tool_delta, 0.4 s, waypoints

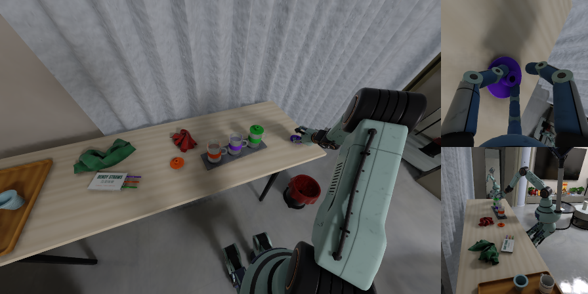R 465 637 617, -9 69 72, 81 -37 46, 32, tips 0 -20 148, 25 14 147, -21 13 148. Base. Head -18 50. Camera 1451, 0 77 64, 100 0 0

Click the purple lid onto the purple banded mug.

R500500500500500500485t500503499i501500500m510492496 E505500
